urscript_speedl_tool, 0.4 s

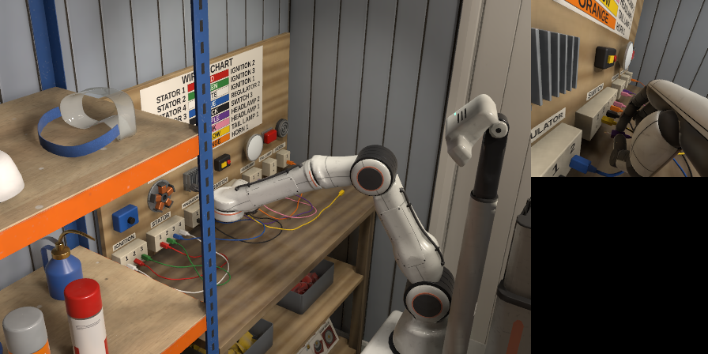R -102 961 1681, -23 84 49, 50 -33 80, 0, tips 22 53 155, 27 79 158, 9 64 89, -14 61 79, -31 60 72. Base. Camera 1011, 0 45 89, 100 -1 0

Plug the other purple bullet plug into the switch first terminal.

speedl(in_tool([0.020, 0.006, 0.011, -0.10, -0.04, 0.22]), a=5)
rq_move(255)
set_thumb([0.000, 0.000, 0.000])
set_index([0.000, 0.000, 0.000])
set_middle([0.000, 0.000, 0.000])
set_ring([0.000, 0.000, 0.000])
set_little([0.000, 0.000, 0.000])
set_base([0.000, 0.000, 0.000])
